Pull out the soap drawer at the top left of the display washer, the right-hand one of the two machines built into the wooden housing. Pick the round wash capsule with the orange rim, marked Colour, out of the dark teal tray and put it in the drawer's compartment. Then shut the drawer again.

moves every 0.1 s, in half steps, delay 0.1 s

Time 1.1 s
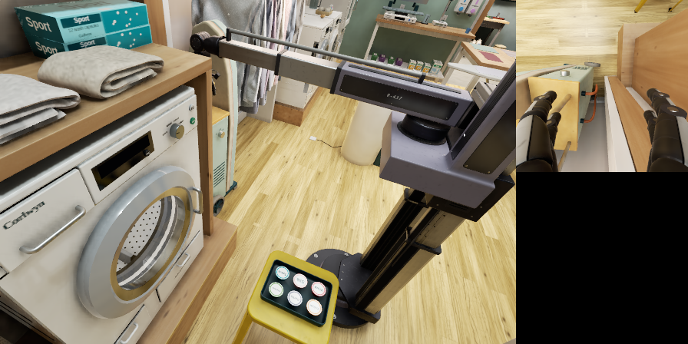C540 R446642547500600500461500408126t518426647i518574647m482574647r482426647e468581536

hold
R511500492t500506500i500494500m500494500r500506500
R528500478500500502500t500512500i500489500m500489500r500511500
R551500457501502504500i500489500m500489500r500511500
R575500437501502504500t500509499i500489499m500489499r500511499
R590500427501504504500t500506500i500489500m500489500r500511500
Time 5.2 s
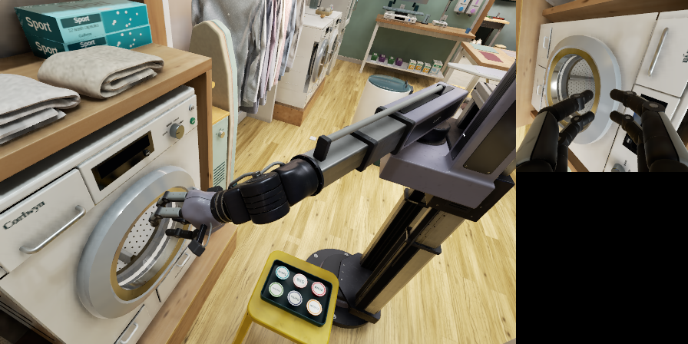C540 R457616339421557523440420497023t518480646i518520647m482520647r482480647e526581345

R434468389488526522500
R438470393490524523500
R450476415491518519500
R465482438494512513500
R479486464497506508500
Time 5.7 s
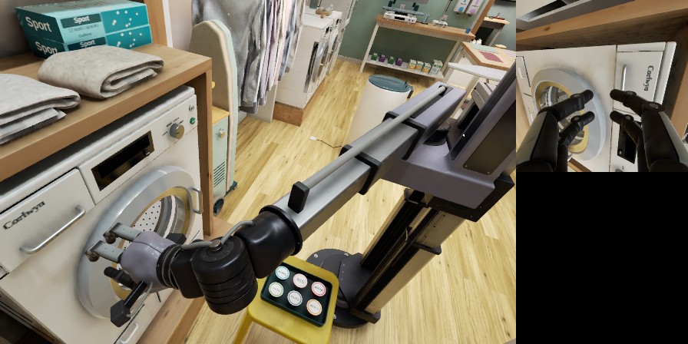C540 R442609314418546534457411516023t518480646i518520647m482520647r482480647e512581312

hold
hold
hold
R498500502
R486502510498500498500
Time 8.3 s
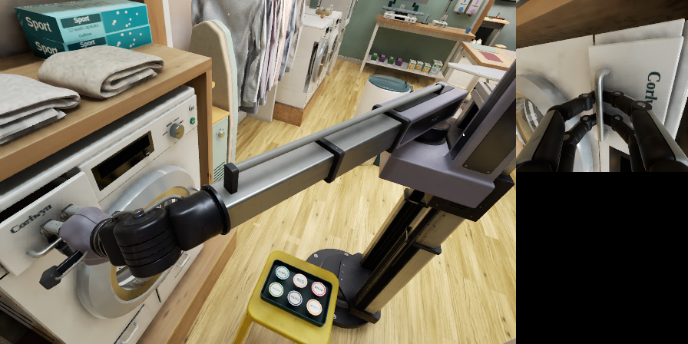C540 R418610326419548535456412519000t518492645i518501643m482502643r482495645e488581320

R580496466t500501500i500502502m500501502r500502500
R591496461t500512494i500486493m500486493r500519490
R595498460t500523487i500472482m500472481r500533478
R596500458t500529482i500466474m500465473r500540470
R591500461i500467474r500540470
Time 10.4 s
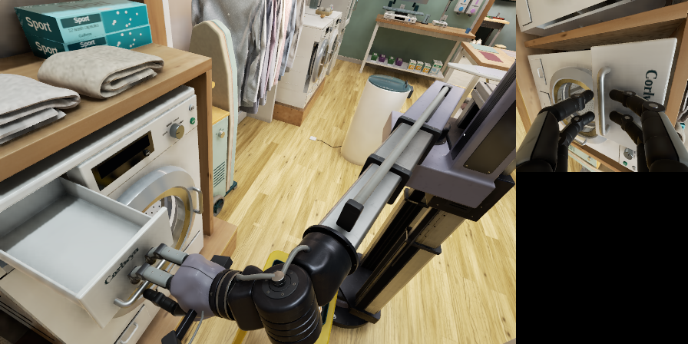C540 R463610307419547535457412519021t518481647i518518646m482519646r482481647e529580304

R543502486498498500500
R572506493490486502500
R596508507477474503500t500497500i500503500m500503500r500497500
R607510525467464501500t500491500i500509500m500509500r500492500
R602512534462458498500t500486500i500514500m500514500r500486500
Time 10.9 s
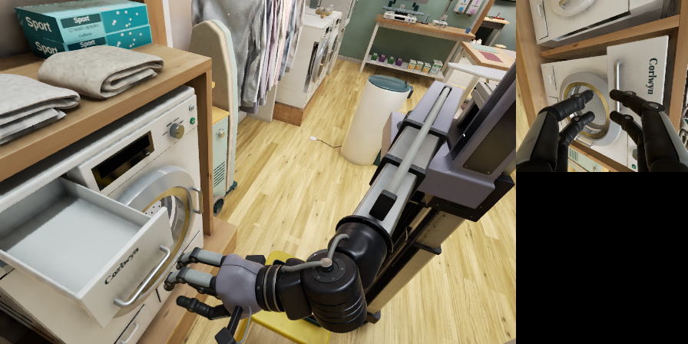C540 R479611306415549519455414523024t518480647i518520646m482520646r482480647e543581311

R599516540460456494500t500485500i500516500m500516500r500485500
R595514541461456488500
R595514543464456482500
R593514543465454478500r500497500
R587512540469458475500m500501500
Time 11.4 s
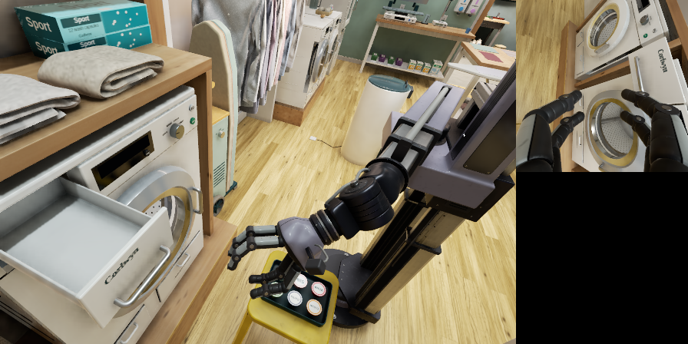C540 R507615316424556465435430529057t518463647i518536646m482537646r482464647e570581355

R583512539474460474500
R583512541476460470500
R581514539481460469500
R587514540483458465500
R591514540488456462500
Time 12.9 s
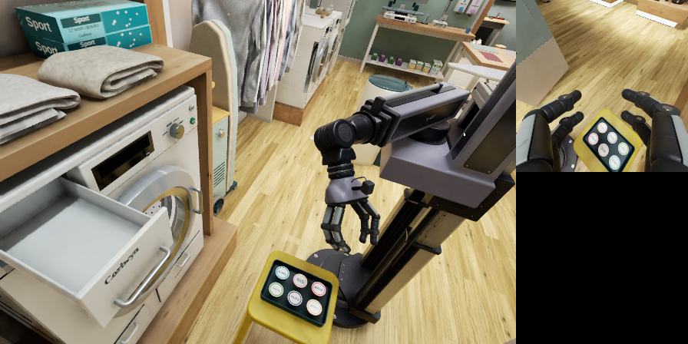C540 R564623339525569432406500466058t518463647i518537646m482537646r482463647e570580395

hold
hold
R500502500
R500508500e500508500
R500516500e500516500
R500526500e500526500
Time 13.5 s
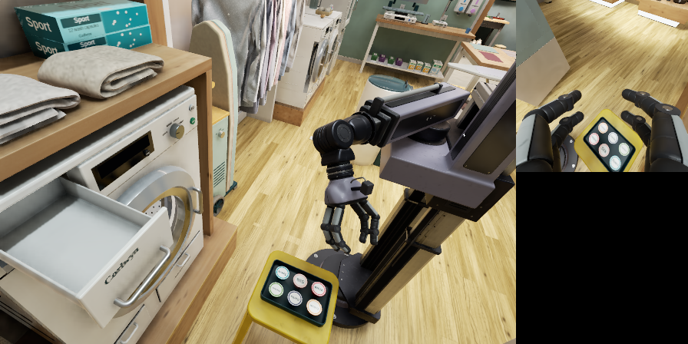C540 R564623339526568432406500465058t518463647i518537646m482537646r482463647e569581395

R500532500e500532500
R500540500e500540500
R500548500e500544498
R500554500e503546496
R500558500e503546496
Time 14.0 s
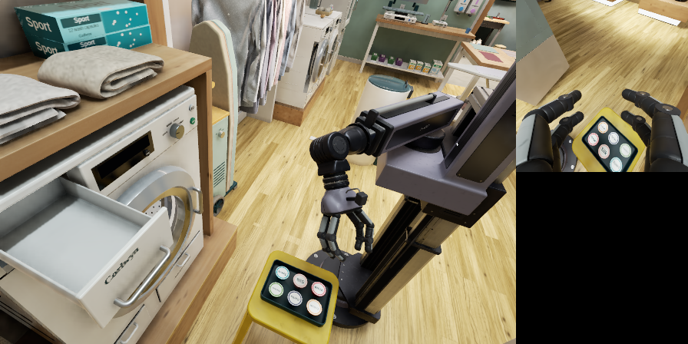C540 R564632339526569432406500465058t518463647i518537646m482537646r482463647e569590395

R500560500e503546496
R500554500e500546498
R500554500e500546500
R500552500e500546500
R500554500e500548500
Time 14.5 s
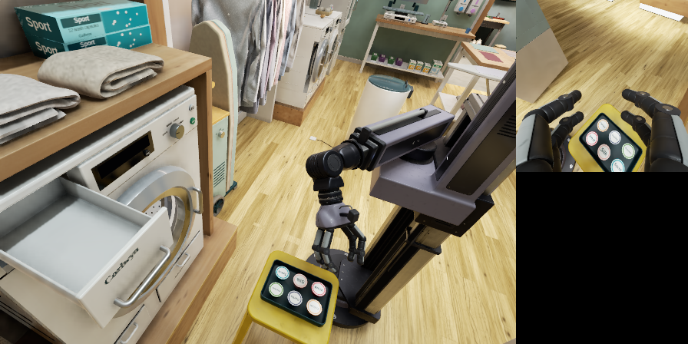C540 R564645339525570433406500465058t518463647i518537646m482537646r482463647e570602394

R500556500e500546498
R500556500e500546498
R498552500e500546500
R498550500e500546500
R500552500e502546500
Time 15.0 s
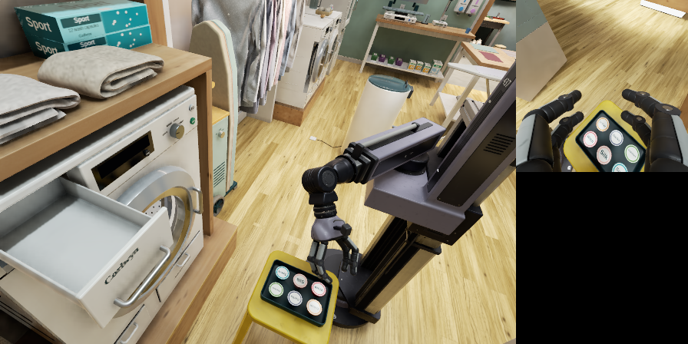C540 R564658339525570433406500465058t518463647i518537646m482537646r482463647e569615394

R502554500e502546500
R500554500e502546500
R500554500e500548500
R500554500e500548500
R500552500e502548500
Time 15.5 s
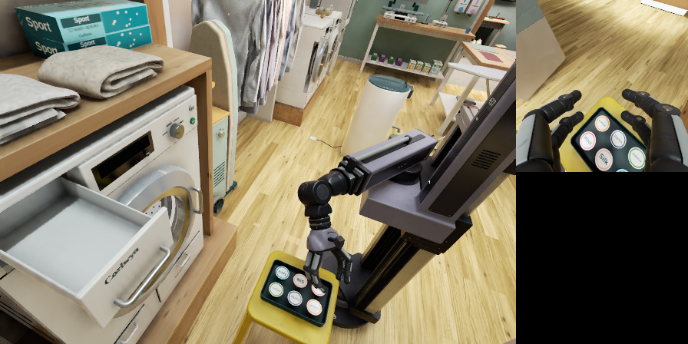C540 R564672339525570433406500465058t518463647i518537646m482537646r482463647e569630394

R500556500e500548498
R500554500e500546500
R500552500e502546500
R500554500e500548500
R500556500e500546498
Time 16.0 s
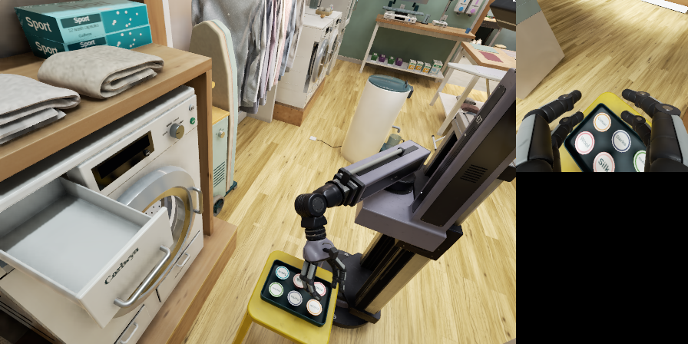C540 R564684339525570433406500465058t518463647i518537646m482537646r482463647e569642394

R500554500e500546500
R500554500e500546500
R500552500e500546500
R500550500e500548502
R500544500e499546504
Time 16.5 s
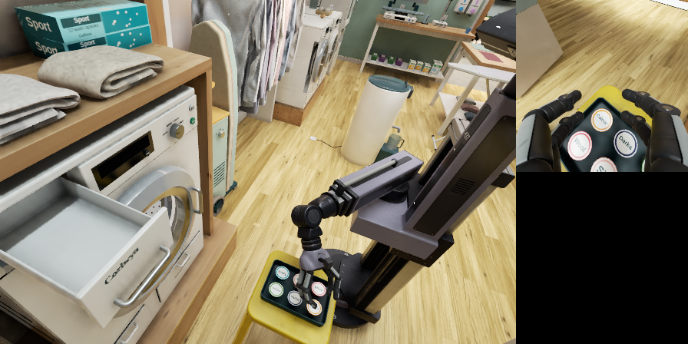C540 R564695339525570433406500465058t518463647i518537646m482537646r482463647e569652394

R500536500e499542504
R500526500e500528502
R500514500e500514500
hold
R500502500
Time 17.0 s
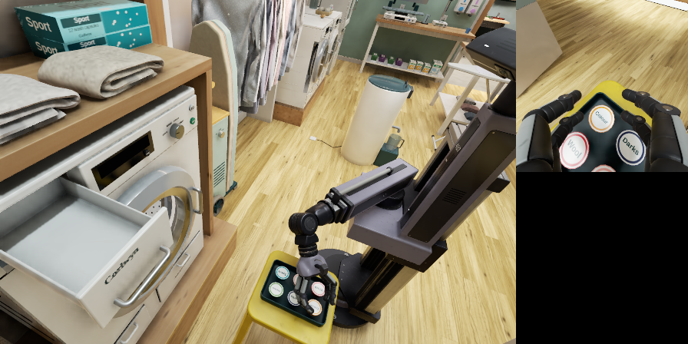C540 R564703339526568432406500465058t518463647i518537646m482537646r482463647e569661395

hold
hold
R500510498506500503500
R503518496509500505500
R505526495515500506500
R505528495519500507500
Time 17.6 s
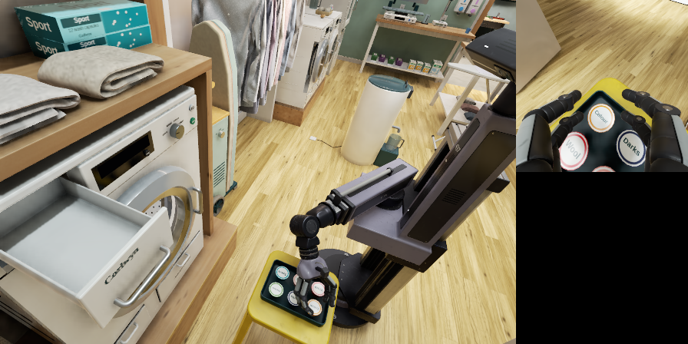C540 R564707339524573436406500465058t518463647i518537646m482537646r482463647e571662392

R503528492521500507500
R501526494521500507500
R503520496517500507500
R502514498512500504500
R500508500506500503500
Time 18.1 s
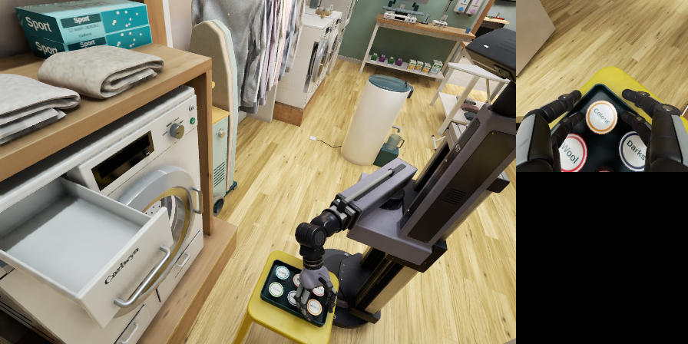C540 R565713338519583448406500465058t518463647i518537646m482537646r482463647e573661385

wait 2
Rt500503500i500498500m500497500r500503500
Rt500505500i500495500m500495500r500505500
Rt500505500r500505500
Rt500505500i500496500m500495500r500505500
Rt500504500i500496500m500496500r500504500
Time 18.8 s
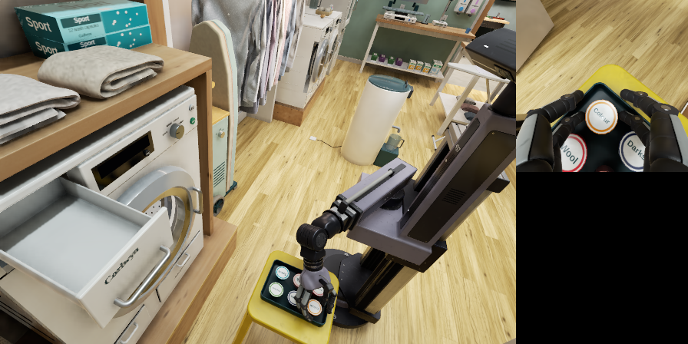C540 R565713338519584449406499465048t518468647i518533646m482532647r482468647e573661385

Rt500504499i500495500m500495499r500506499
Rt500506499i500492499m500491498r500509498
Ri500493499
Rt500499500i500501500m500498500r500501500
Rt500497501i500503501r500501500
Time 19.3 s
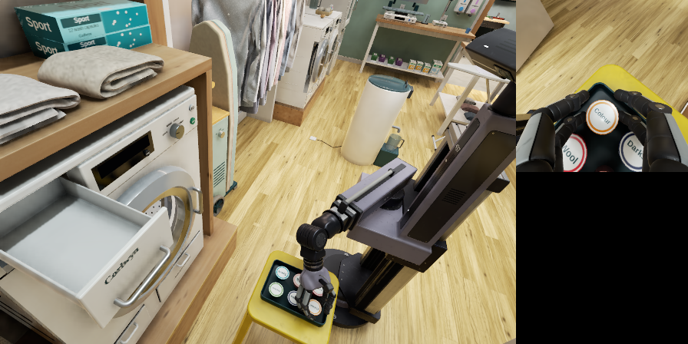C540 R565713338519584449406499465036t518474646i518526646m482531646r482469647e573661385

Ri500504501
Rr500503500
Rm500497500
hold
R500498500m500496500r500504500
R500492500e500492498
R500482500m500496500r500504499e500482498
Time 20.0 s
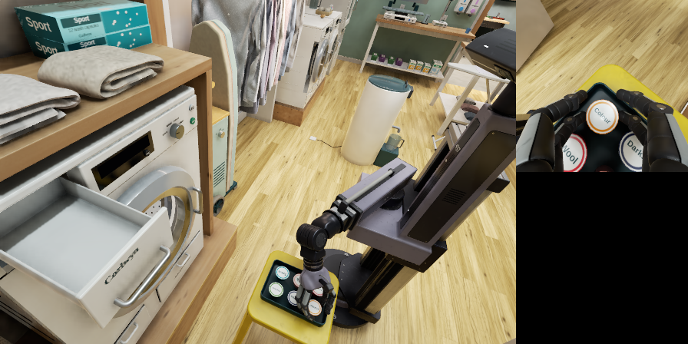C540 R565713338519584449406499465041t518471647i518529646m482531647r482469647e573661385

R500474500m500495500e500472498
R500468500r500505499e500468498
R500462500m500495499e500462498
R500456500m500495499r500505499e500456500
R500450500m500494498e500456502
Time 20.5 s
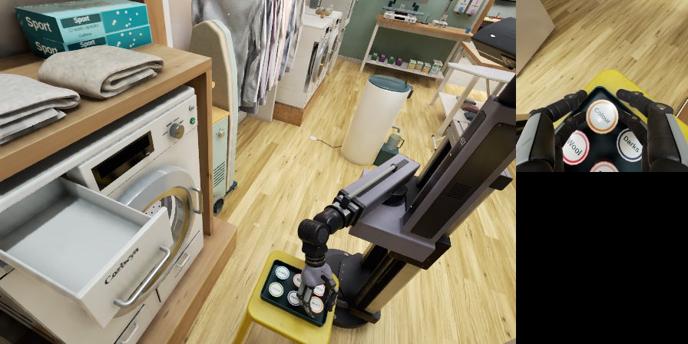C540 R565706338519584449406499465041t518471647i518529646m482530648r482470647e573655385

R500444500e497454504
R500442500r500506499e497452506
R500444500e500452502
R500444500504500501500m500494499e500452500
R500444500e500454502
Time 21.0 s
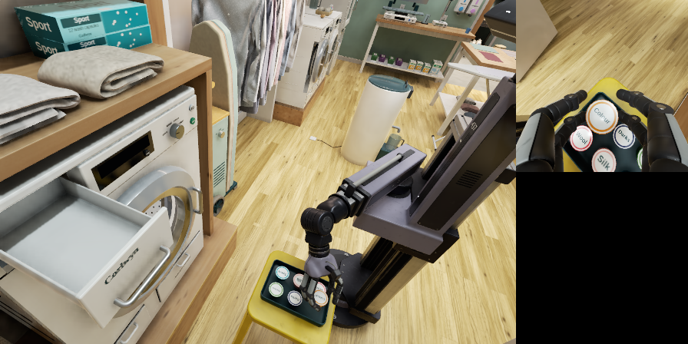C540 R565693338519583448406499465041t518471647i518529646m482530647r482470647e573642385

R500446500r500507498e500454500
R500442500e500454502
R500444500e500454502
R500444500m500493498r500507498e500452502
R502444500e502452500
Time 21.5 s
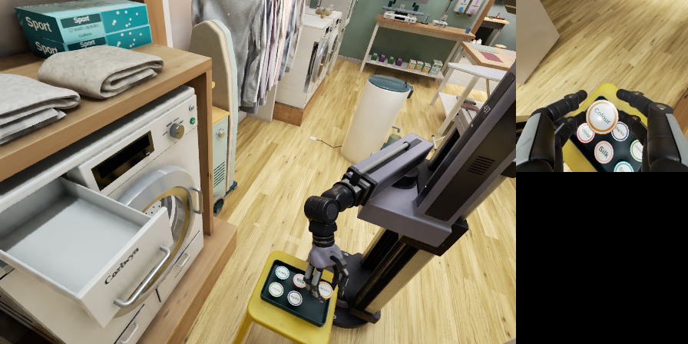C540 R565681338519583447406500465041t518471647i518529646m482530647r482470646e572630386

R502446500r500508499e502452500
R500446500e500452500
R498444500m500492499e500452500
R500444500e500454502
R500444500e500454502
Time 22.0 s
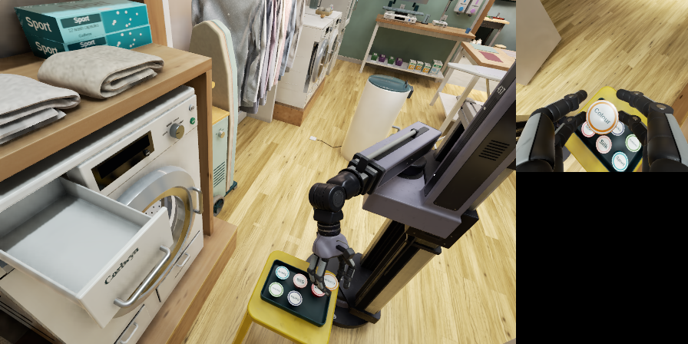C540 R565668338519583448406500465041t518471647i518529646m482530646r482470647e573617385

R500442500e500454502
R500446500r500509498e500452500
R500446500e500452500
R500446500m500491498e500454500
R500444500e500452502
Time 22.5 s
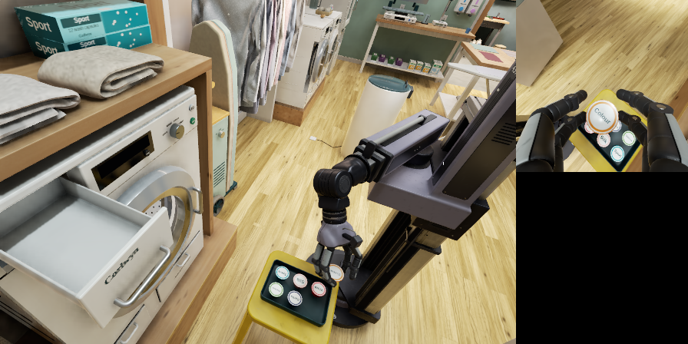C540 R565655338519583448406500465041t518471647i518529646m482530647r482470647e573602385

R500446500e500454500
R500444500e500454502
R500444500e500452500
R500444500m500490498e500454502
R500444500r500510498e500452500
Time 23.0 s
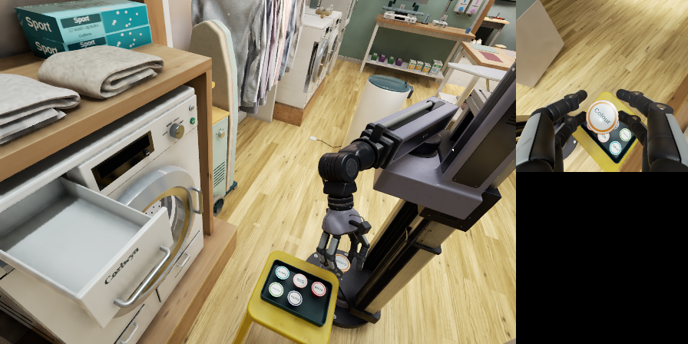C540 R565644338519583448406500465041t518471647i518529646m482530647r482470647e573593386

R500446500e500454500
R500444500e500454500
R500446500e500454500
R500444500e500452500
R500446500e500454500
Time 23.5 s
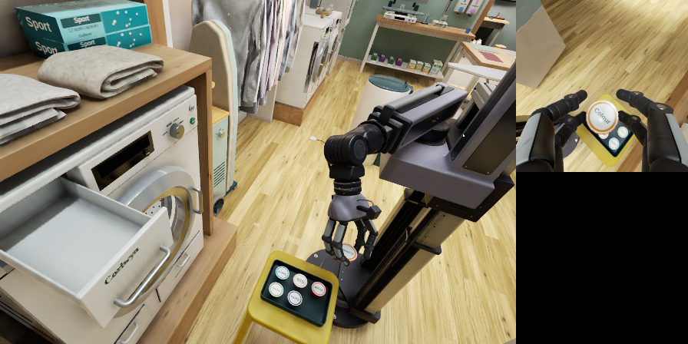C540 R565630338519583448406500465041t518471647i518529646m482530647r482470647e573577385

R500448500m500489498e500454500
R500452500e501452496
R500460500r500511498e503456496
R500470500e503468496
R500482500e500480500
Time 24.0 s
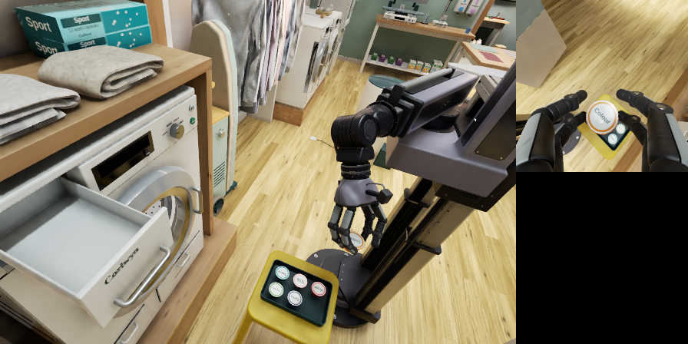C540 R565619338519584449406500465041t518471647i518529646m482530647r482470647e573568385

R500490500e500490500
hold
hold
Rm500489497
hold
Rm500488497
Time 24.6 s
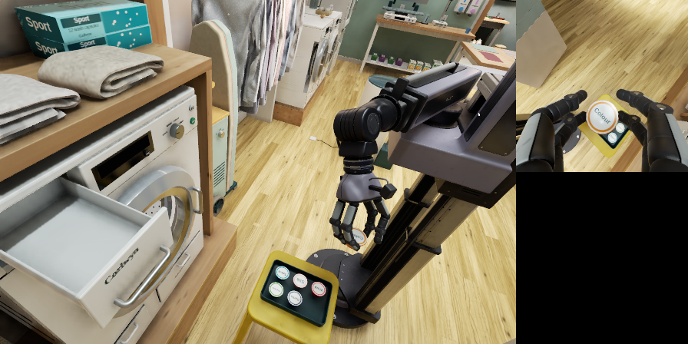C540 R565617338519584449406500465041t518471647i518529646m482530647r482470647e573565385

R496498499498500500500r500512498
R478492499494504499500
R456484495488510496500
R428474493479516493500
R408464490473520492500
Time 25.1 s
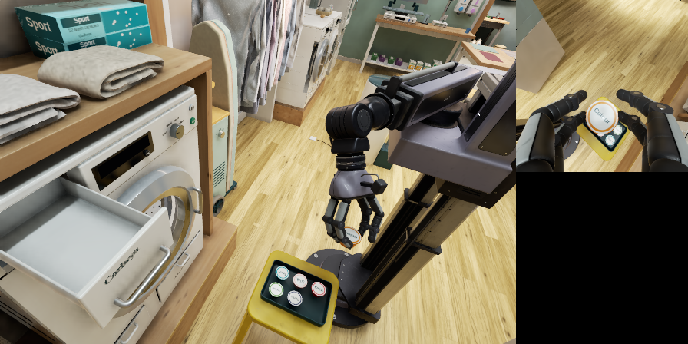C540 R559614337518581444405500469041t518471647i518529646m482529646r482470647e569565386

R398458490469522493500
R397454488468524495500r500513497
R399450488468524495500
R399448488468524495500m500488498
R397448488470524497500
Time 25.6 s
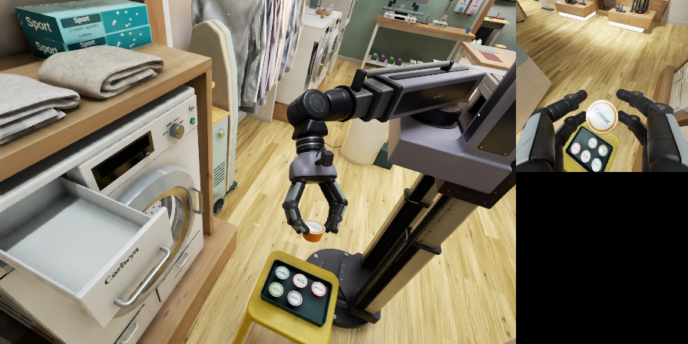C540 R530601333507559419400500491041t518471647i518529646m482529646r482470647e548565394

R401446489470522499500
R403446489469522501500
R399444488471522502500
R399446486473522504500r500513496
R399448486473522504500
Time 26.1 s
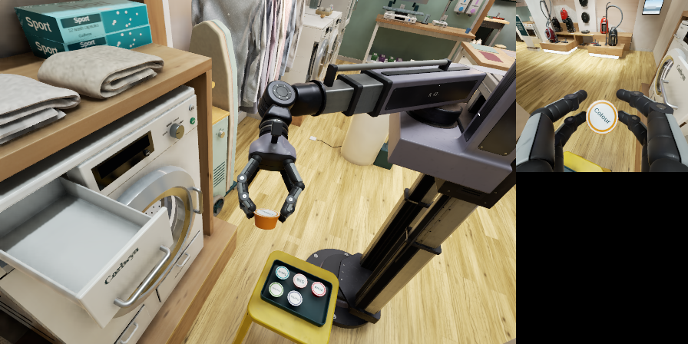C540 R504587330491537408400500510041t518471647i518529646m482530647r482471647e533565396

R399450486473522504500
R397454484475520504500r500513497
R393458483479520505500m500487497
R395464484483520505500
R391468483485520504500
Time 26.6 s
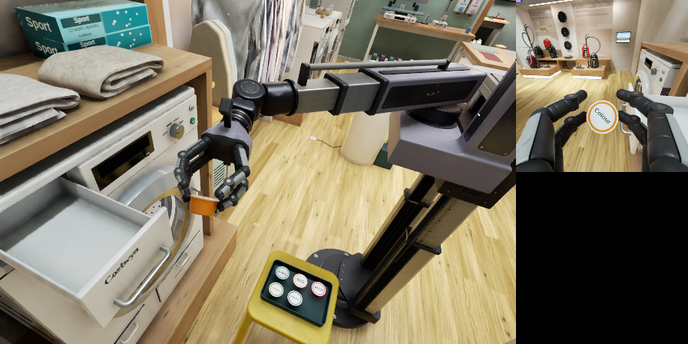C540 R479577326475519405403500526041t518471647i518529646m482530647r482471646e520565394

R390476481489518504500
R386488480495516503500m500487496
R390500479500512500500
R394510479505512497500
R402524481511512496500m500486497
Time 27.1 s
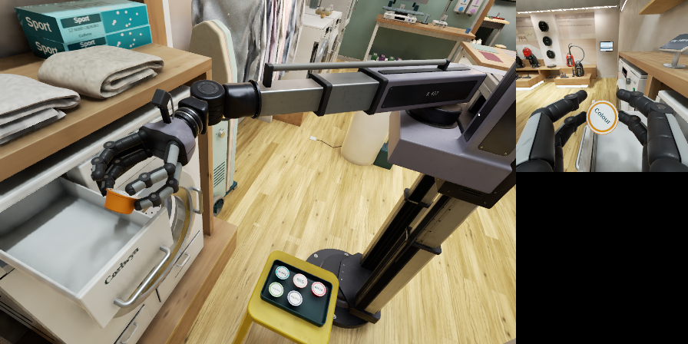C540 R448574321461514409408500539041t518471647i518529646m482530646r482471646e495565386

R418542481520510491500
R438556482526506488500
R466568487533504485500
R485574492535502483500
R497568495533500483500r500513498
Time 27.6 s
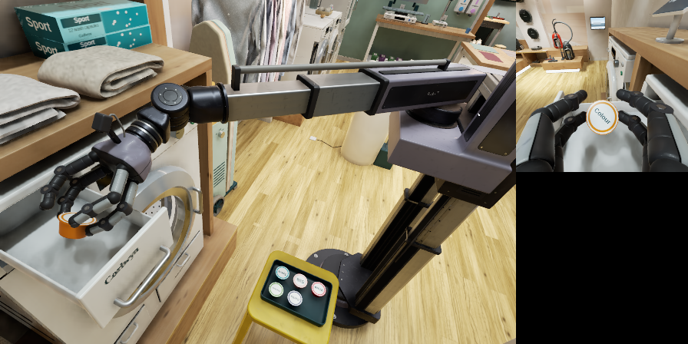C540 R434589317459538417410500544041t518471647i518529646m482530646r482471646e482565377

R499558496528500486500
R499544496524500490500
R499532496518500491500m500486497
R498526498513500492500r500514497
R498520498511500494500t500497500i500503500m500489497r500511497
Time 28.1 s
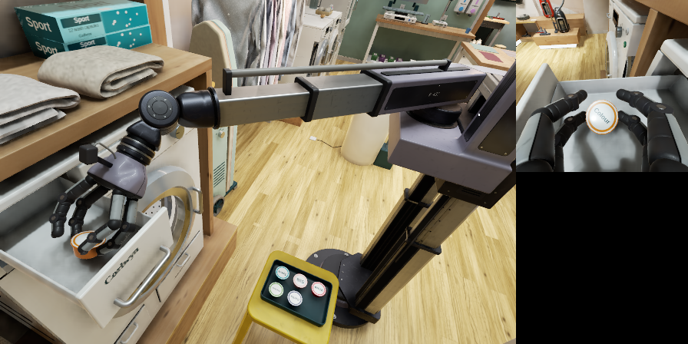C540 R434599316464556425410500544041t518471647i518529646m482529646r482470647e479565373

R500512498509500497500t500491500i500509500m500496498r500505498
Rt500491500m500498499r500502498
Rm500499499r500501498
Rm500500499r500500499
Rm500502500r500499500
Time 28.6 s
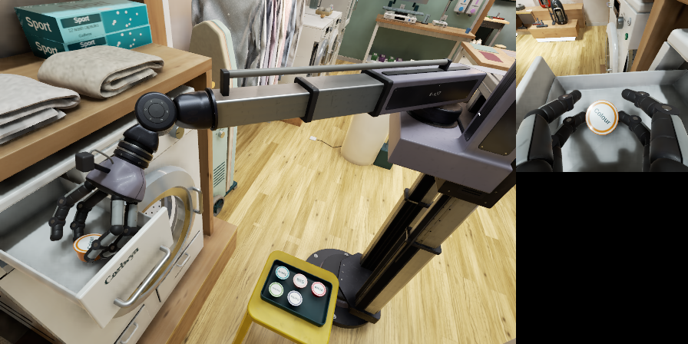C540 R434601316465560428410500544059t518462647i518537646m482531646r482469645e478565370

Rm500503500r500497500
Rm500504500r500496500
Rm500505501r500495501
Rm500505501r500496501
Rr500497501
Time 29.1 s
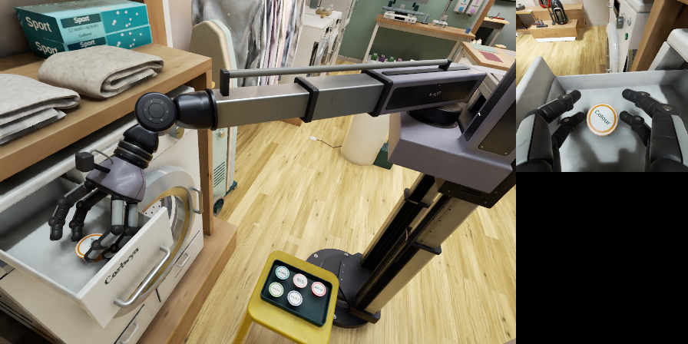C540 R434601316465560428410500544059t518462647i518537646m482536646r482464646e478565371

Rr500498500
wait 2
R500490502493500503500
R501476504487500506500
R503456507476500510500
R505442505469500515500
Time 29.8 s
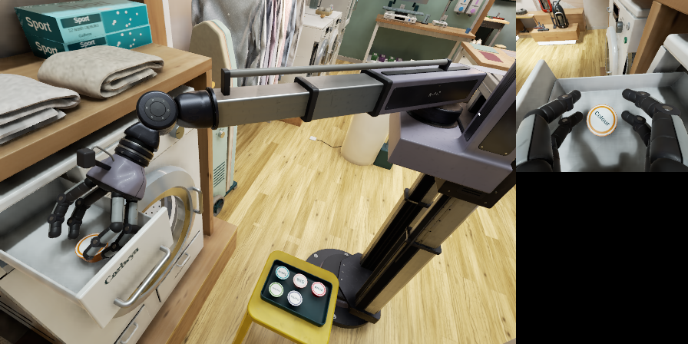C540 R434599316464556426410500544059t518462647i518537646m482538647r482462646e479565372

R509432505467502519500
R516430504468506521500
R532436503476512525500
R549446499486518528500
R563460496496524528500
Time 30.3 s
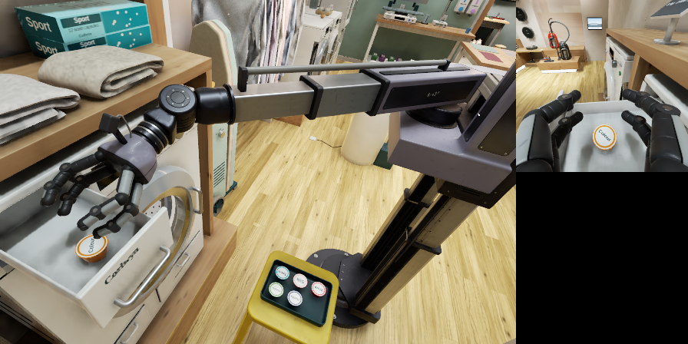C540 R438582317451527417413495549059t518462647i518537646m482538647r482462646e494565378

R568472494504528527500
R568484494510530524500
R563490496513528520500
R554494494512524516500
R539498496511518510500
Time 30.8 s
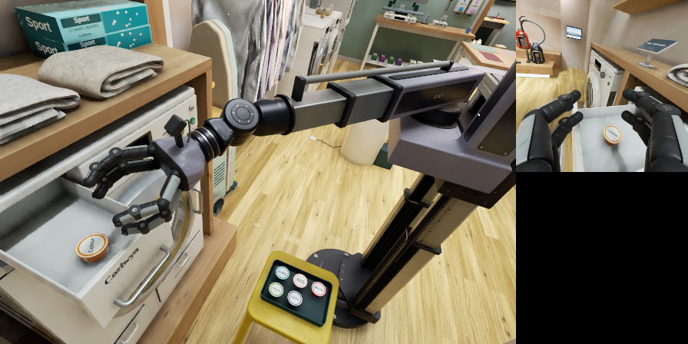C540 R454576317429519433430474567059t518462647i518537646m482538647r482462646e521565370

R529500496509514507500
R527500496509512505500
R527500494509512505500
R525504494512512504500
R523504493512512504500
